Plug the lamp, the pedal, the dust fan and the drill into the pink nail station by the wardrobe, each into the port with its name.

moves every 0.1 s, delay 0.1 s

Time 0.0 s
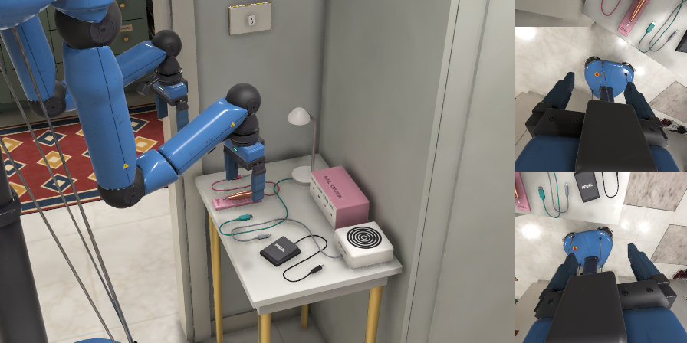C534 R498758607500600500561500421094e438722560 L447761684500600500561500421094e378721647

hold
B501498496
B503493484
B505486469
B507480455
B509474444
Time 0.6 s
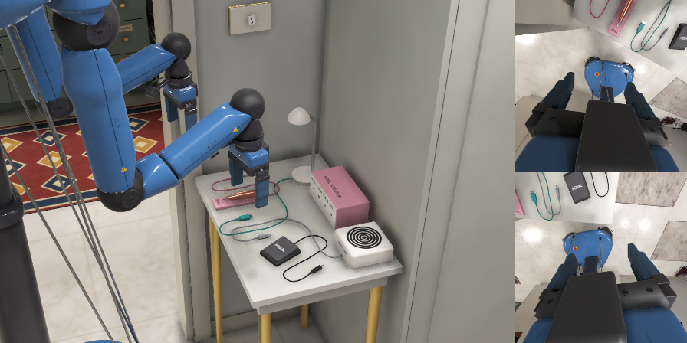C534 R504757594500600500554499416094e440722552 L459761675500600500554499416094e388721644

B511470436
B511469432
B511470431
B510471435
B509474443
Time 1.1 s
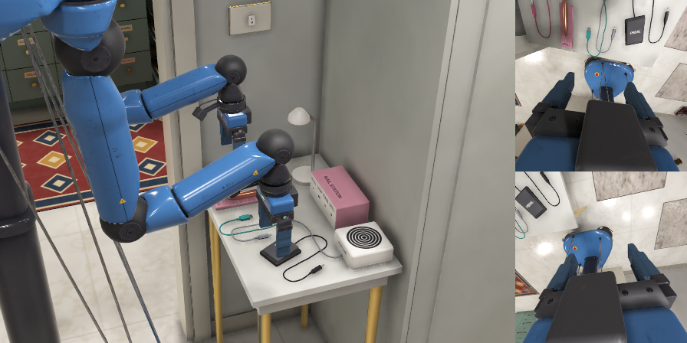C534 R517758552500600500531500405094e444722528 L494761642500600500531500405094e417721631

B507479454
B505486466
B503493481
hold
hold
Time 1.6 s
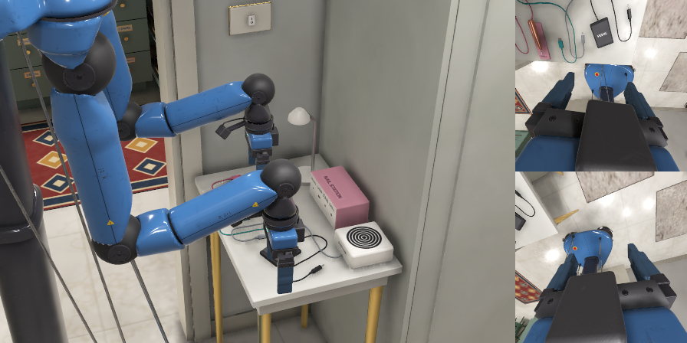C534 R518758534500600501520501402094e443722518 L506761626500600500520500402094e428721623

hold
hold
hold
hold
R500502499 L500501499
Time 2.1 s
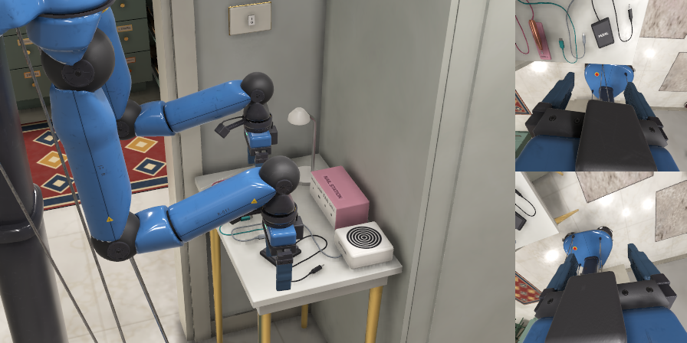C534 R518758535500600500520500402094e443722519 L505761626500600500520500402094e428721623

R500506501e500506500 L500506501e500506500
R499512502e500514500 L499513502e500514500
R499518501e500519500 L500519501e500519500
R500523500e499520500 L500523500e499520500
R501525499e499520500 L500524499e499520500
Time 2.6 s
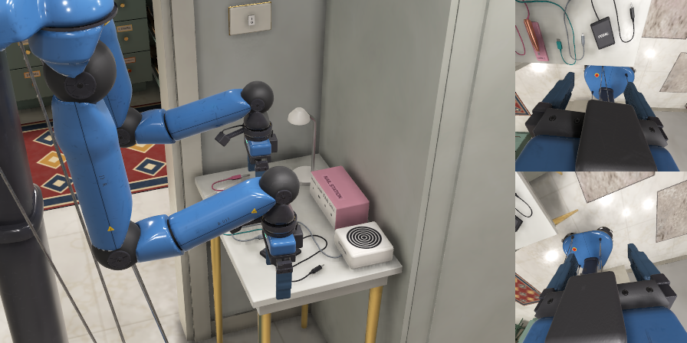C534 R518766535500600500520500402094e443729519 L505770627500600500520500402094e427729623

R500522499e499520500 L500522499e499520500
R500519499e500520500 L500520499e500520500
R500519500e500520500 L500519500e500520500
R500519501e500520500 L500519501e500520500
R500519501e500520500 L500519501e500520500
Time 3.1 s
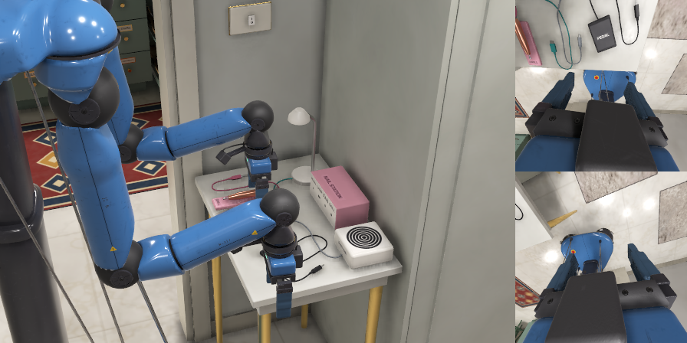C534 R518778535500600500520500402094e443740518 L505781627500600500520500402094e427740623

R500520500e500520500 L500520500e500520500
R500519499e500520500 L500519499e500520500
R499519499e500520500 L500519499e500520500
R499519500e500520500 L500519500e500520500
R500518501e501520500 L499518501e500520500
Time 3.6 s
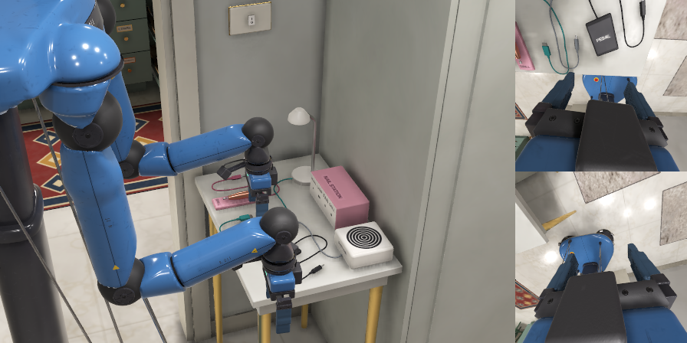C534 R518789535500600500520500402094e443752518 L505792626500600500520500402094e427751623

R500513501e502520500 L499513501e501520500
R500507500e502513500 L500507500e501513500
hold
hold
hold
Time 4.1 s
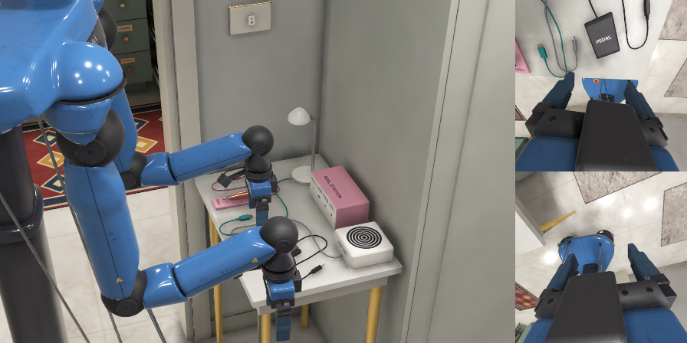C534 R518792535500600500520500402094e443757519 L505796627500600500520500402094e428756623

hold
L500501502500500500476
R500500500 L502507513500498498500
L503514526501495496460
L504523536502493495460
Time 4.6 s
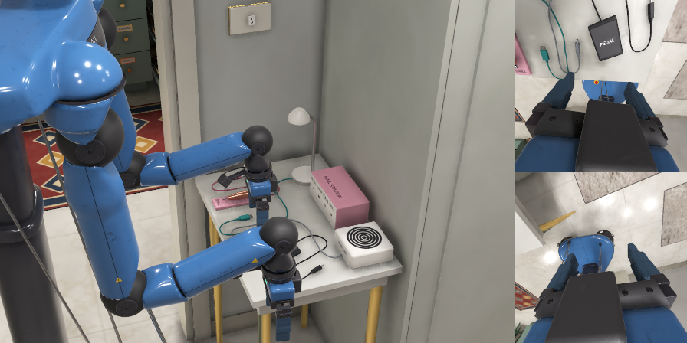C534 R518793535500600500520500402094e443757519 L506799632503600501524500403093e426757624

L505530540502492494460
L503533532501494496460
L501533520501498498467
L501524510
L500514503
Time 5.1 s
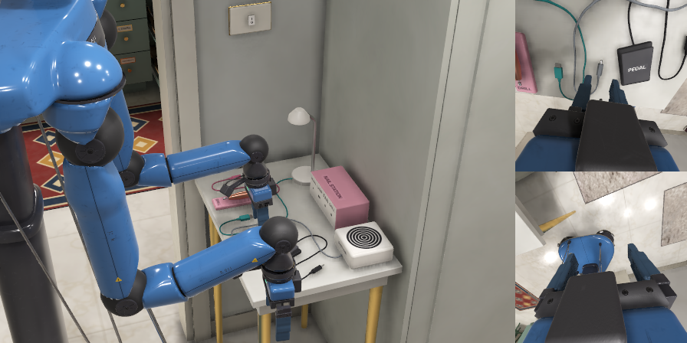C534 R518793535500600500520500402094e443757519 L507816647508600503532500405031e425757625

L500507501500500500500
L500503500
hold
L500500500
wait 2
L500512500
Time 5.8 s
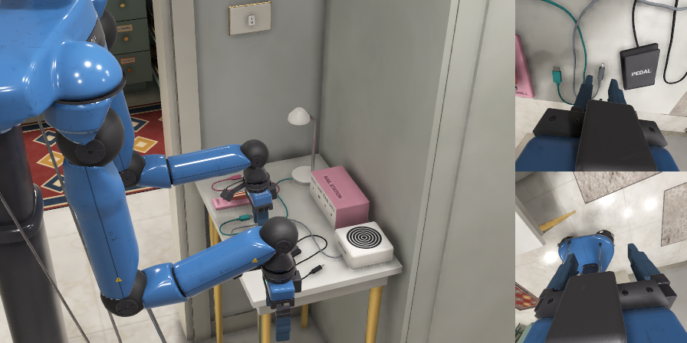C534 R518793535500600500520500402094e443757519 L507818647508600503532500405031e425757625

L500523500
L500521500
L500515500
L500509500
L500504500
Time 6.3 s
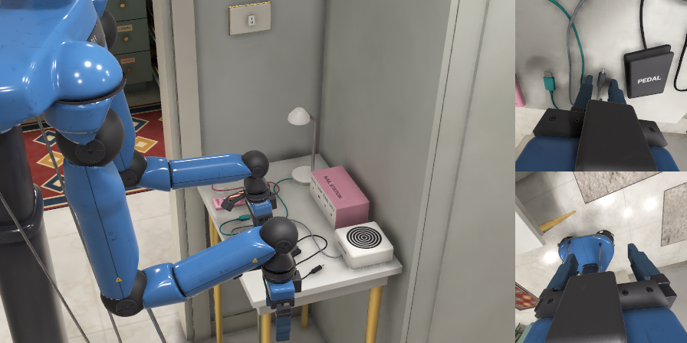C534 R518793535500600500520500402094e443757519 L507827647508600503532500405031e426757626

hold
L500500500
L500500500500500500469
hold
hold
hold
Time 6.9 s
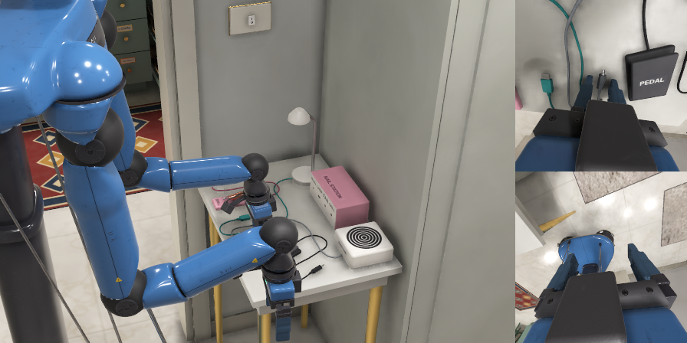C534 R518793535500600500520500402094e443757519 L507828647508600503532500405023e426757626

hold
hold
hold
hold
L504488502
L509475506
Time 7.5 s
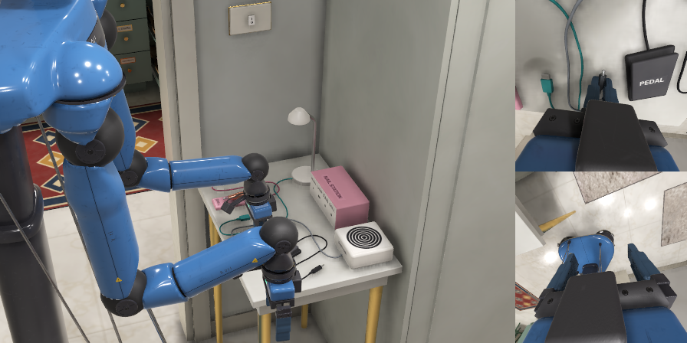C534 R518793535500600500520500402094e443757519 L508826647508600503532500405011e426757626

L517469511500499500500
L525470517
L534480523
L540492527500499501500
L541500528
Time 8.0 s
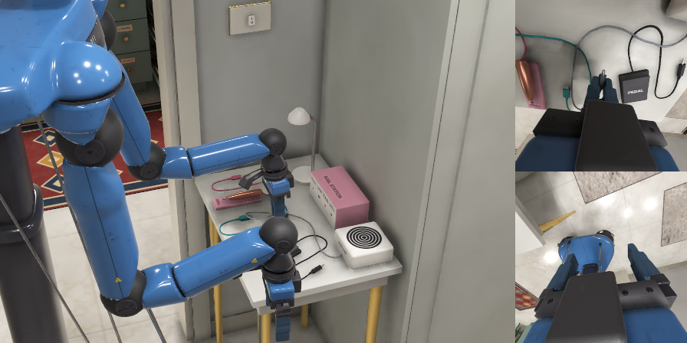C534 R518793535500600500520500402094e443757519 L523814658508600502533500406011e443753632

L541504527500499499500
L536508522500499499500
L529512515
L519511509
L510508504
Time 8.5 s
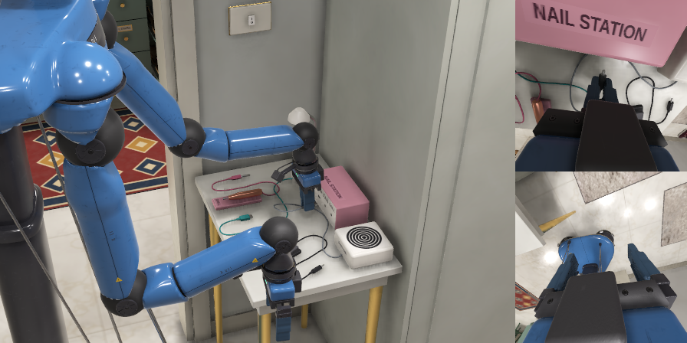C534 R518793535500600500520500402094e443757519 L540818669508600502534500406011e463742641

L504505501
L502502500
L501501500
L501501500
hold
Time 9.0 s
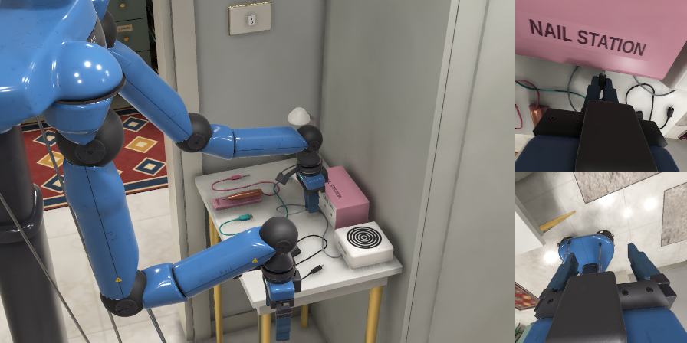C534 R518793535500600500520500402094e443757519 L542820670508600503534500406011e465741641

hold
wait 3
L501500501
L503499502
L505499502
L505499502
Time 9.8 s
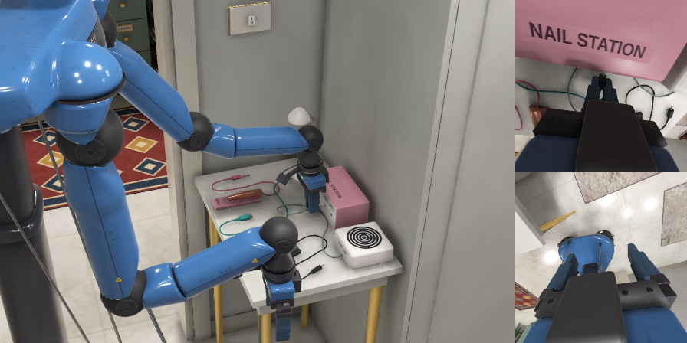C534 R518793535500600500520500402094e443757519 L543820670508600502534500406011e467739642

L505499501
L505500501
L505500502
L506499502501500499500
L506499502
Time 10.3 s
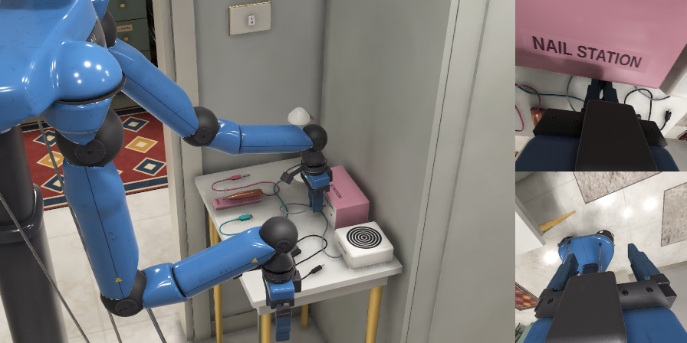C534 R518792535500600500520500402094e443757519 L545820671508600502534500406011e470737643

L508499503
L509499503
L510500504
L510500504
L508500503
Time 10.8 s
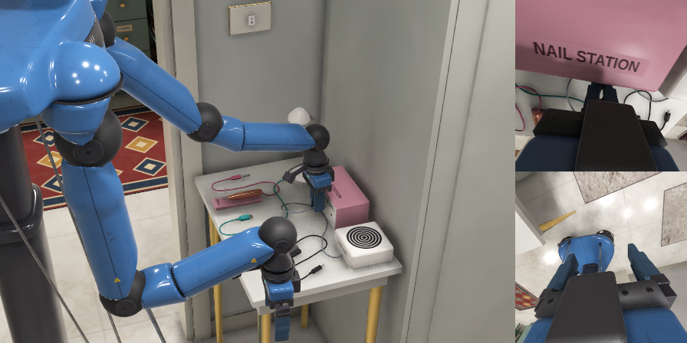C534 R517792535500600500520500402094e443757519 L547820672507600503534500406011e473734644

hold
hold
L503499501
L500499500500500499500
L499499499
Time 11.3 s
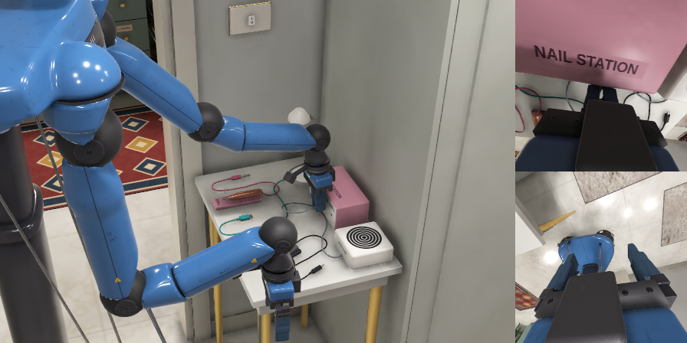C534 R518793535500600500520500402094e443757519 L547820672507600503534500406011e471735644

L499499499
hold
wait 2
L499499499500500500520
hold
hold
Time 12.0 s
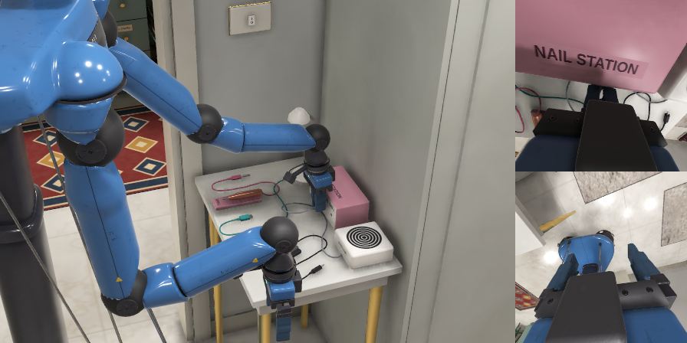C534 R518793535500600500520500402094e443757519 L547820672508600503534500406011e471736643

hold
hold
hold
L499498501
L496487500
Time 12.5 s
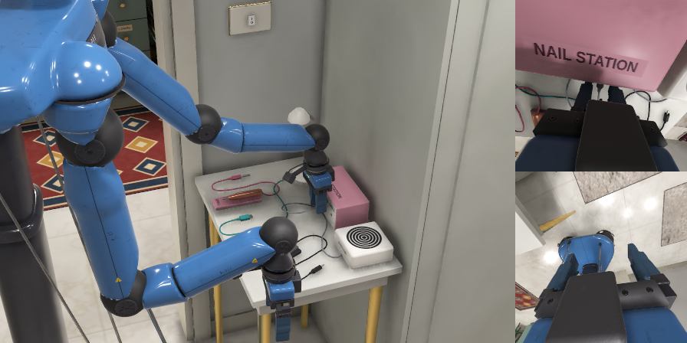C534 R518793535500600500520500402094e443757519 L546820671508600503534500406031e470736643

L491476498
L477473497
L462476497
L452487497
L448497498
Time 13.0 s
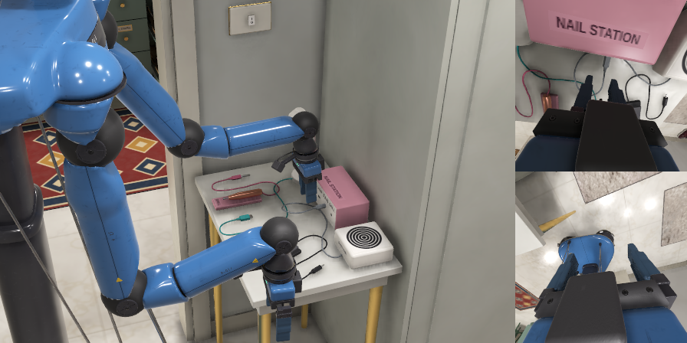C534 R518793535500600500520500402094e443757519 L534808670508600503534500406031e452748638

L447502499
L447504498
L448507498
L450511498500501500500
L460516499
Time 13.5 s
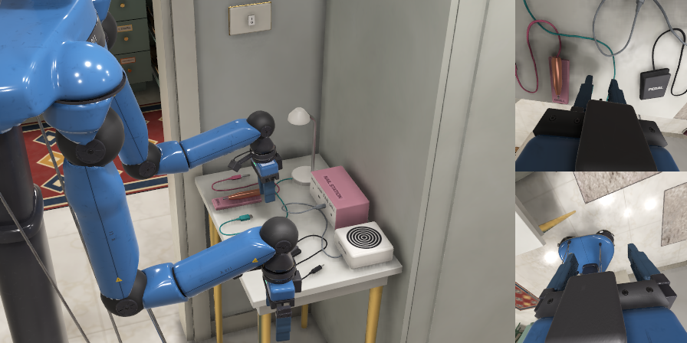C534 R518793535500600500520500402094e443757519 L505810668508600503534500406031e427756629

L473519499
L485515499
L492510500
L496505500
L498502500
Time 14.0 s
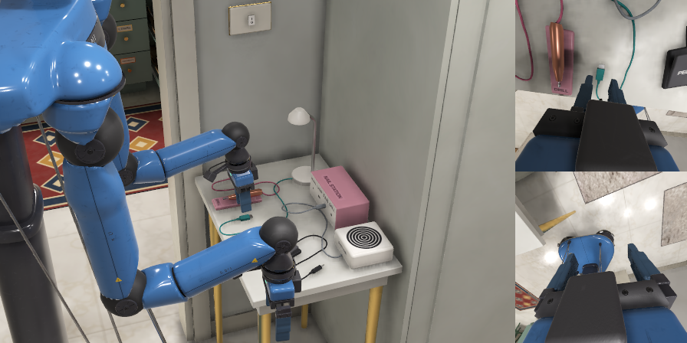C534 R518793535500600500520500402094e443757519 L494818668508600503534500406031e420757625

hold
hold
hold
L500511500
L500522500
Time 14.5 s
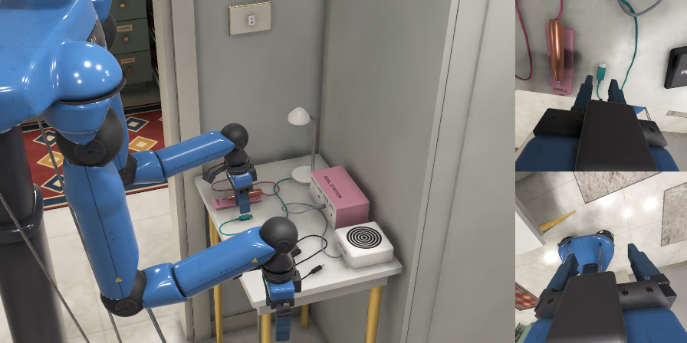C534 R518793535500600500520500402094e443757519 L494818668509600503534500406031e420757625

L500522500
L500515501500499500500
L500509501
L500505500
hold
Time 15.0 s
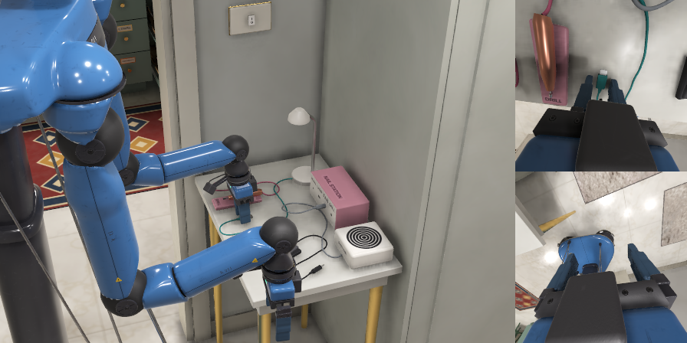C534 R518793535500600500520500402094e443757519 L494828668508600503534500406031e421757626

hold
L499500500500500500469
hold
hold
hold
hold
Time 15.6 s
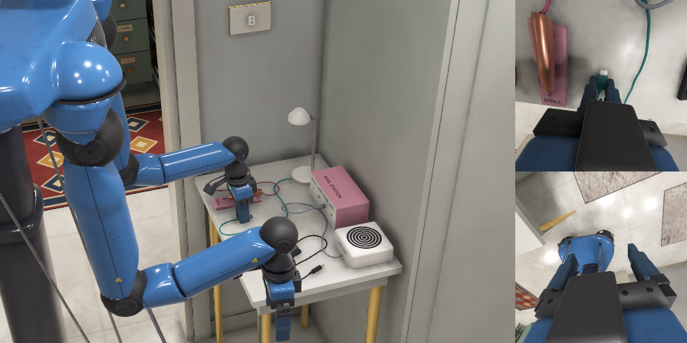C534 R518793535500600500520500402094e443757519 L494828668508600503534500406016e421757626

hold
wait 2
L504488501
L510476502
L521469505
L531470507
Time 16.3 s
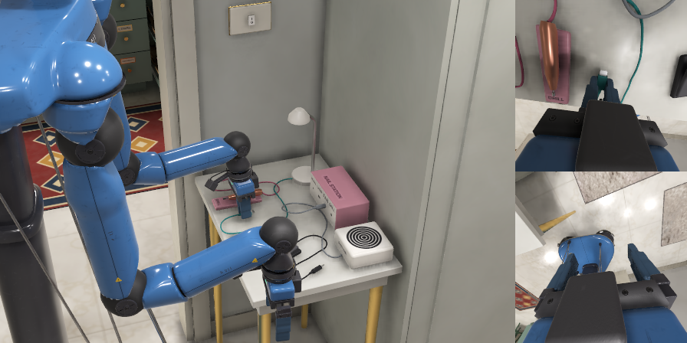C534 R518793535500600500520500402094e443757519 L497821669508600503534500406016e424757628

L540480510
L546492511
L548498512
L548501512
L547505512
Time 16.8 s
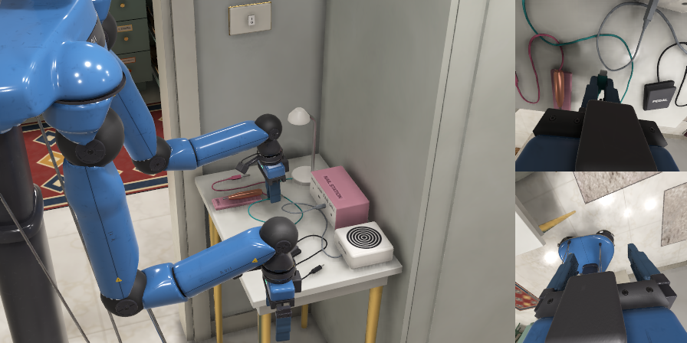C534 R518793535500600500520500402094e443757519 L520814675508600503535500406016e447750639

L544507511
L533509509
L521511506
L511509503
L505504502
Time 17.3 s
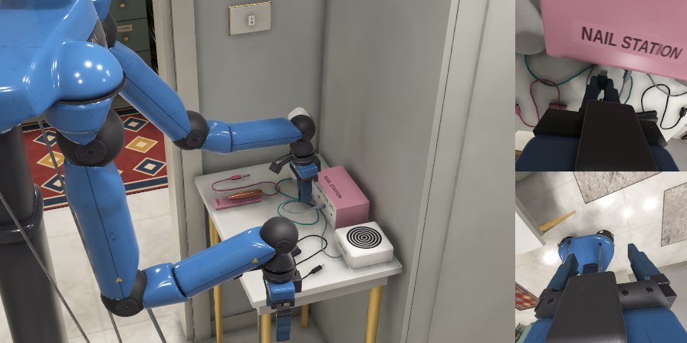C534 R518793535500600500520500402094e443757519 L539819680508600503534500406016e464740646

L502501501
hold
hold
L500500500
L501500501
L503499501
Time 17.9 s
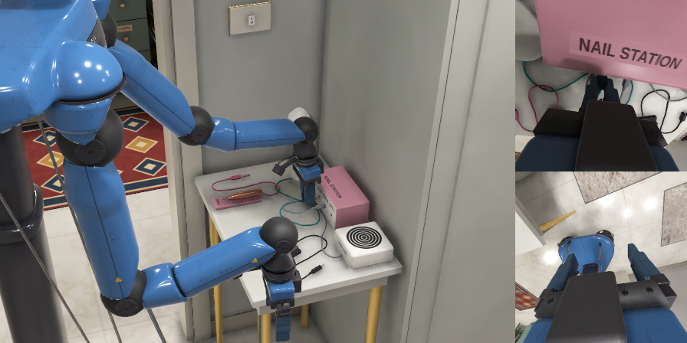C534 R518793535500600500520500402094e443757519 L540820681508600503534500406016e466739646

L505499501
L505500501
L505500502
L505500502
L506500502
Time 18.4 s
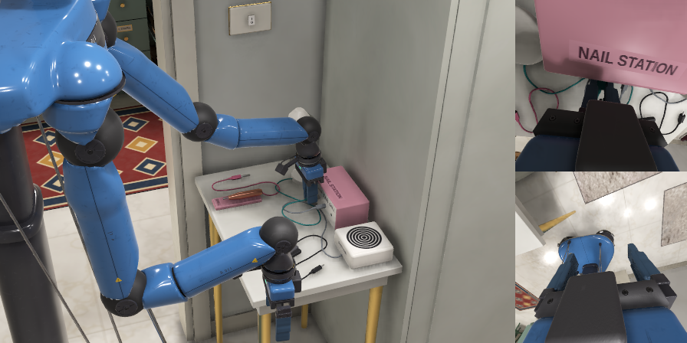C534 R518792535500600500520500402094e443757519 L541820681508600503534500406016e469736648

L508500503501500498500
L509500503
L510500504
hold
L506500502500500499500
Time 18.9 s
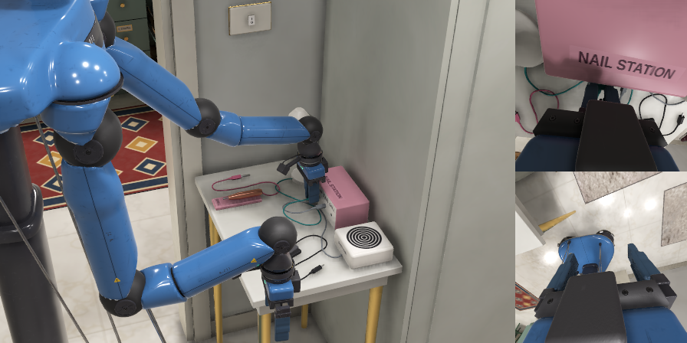C534 R518792535500600500520500402094e443757519 L543820682508600503534500406016e471734649

L506500502
hold
hold
L503500501
L500500500500500499500
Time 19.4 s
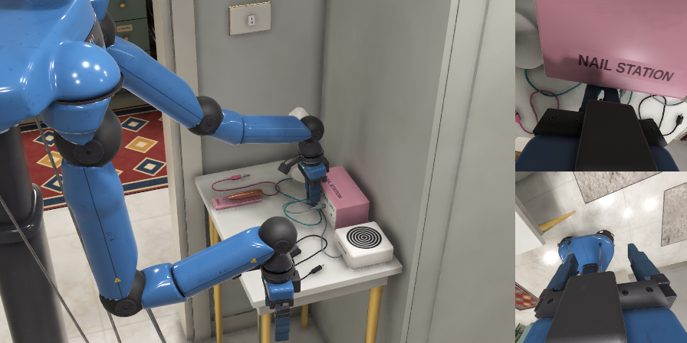C534 R518792535500600500520500402094e443757519 L543820682508600503535500406016e471734649

L499500500
L499500499
hold
hold
L499500499500501500515
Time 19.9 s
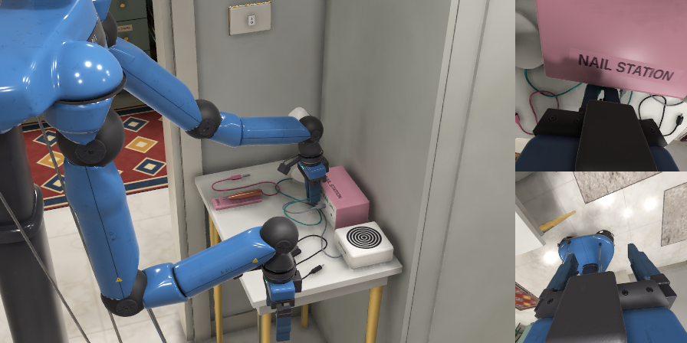C534 R518793535500600500520500402094e443757519 L543820682509600503535500406016e470735648

hold
hold
hold
hold
L500499500
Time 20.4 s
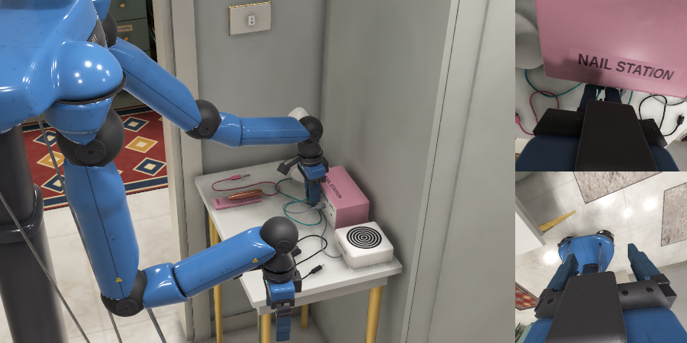C534 R518793535500600500520500402094e443757519 L543820682509600503534500406031e469736648

L498492500
L494479500
L484473504
L471473514
L461481523
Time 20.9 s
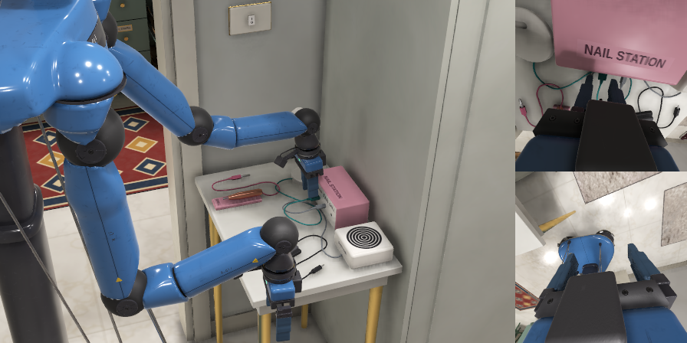C534 R518793535500600500520500402094e443757519 L538811683509600503534500406031e460742646

L456493528
L454501531
L455502532500501501500
L456501532
L455501531
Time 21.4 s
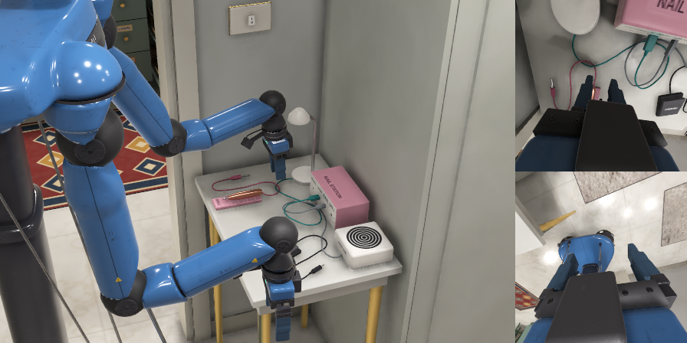C534 R518793535500600500520500402094e443757519 L513808698509600503533500406031e445749647

L455503531
L455506531
L461511527
L470518520
L480518513
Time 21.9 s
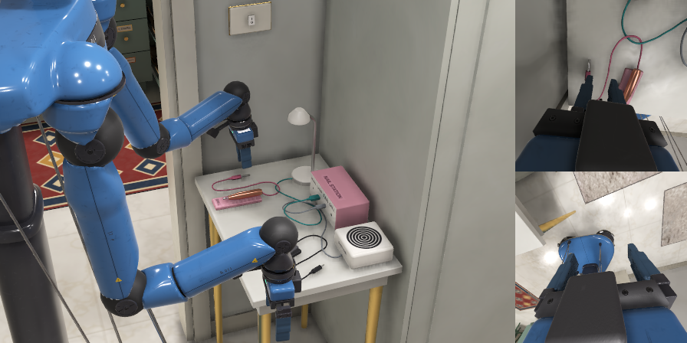C534 R518792535500600500520500402094e443757519 L490812714509600502533499406031e436751649

L490513507501501500500
L496507503
L497503501
L498501501
hold
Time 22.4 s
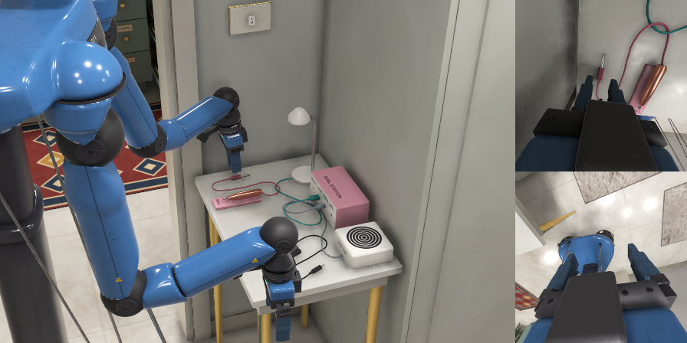C534 R518793535500600500520500402094e443757519 L485818716509600503532500405031e435751650

hold
L501500500
hold
hold
hold
L500511500
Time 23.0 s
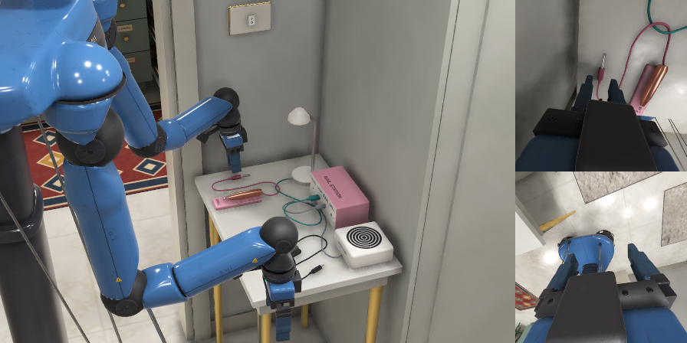C534 R518793535500600500520500402094e443757519 L486818717509600503532500405031e435751650

L500522500
L501522500
L501515501
L500509500
L500505500
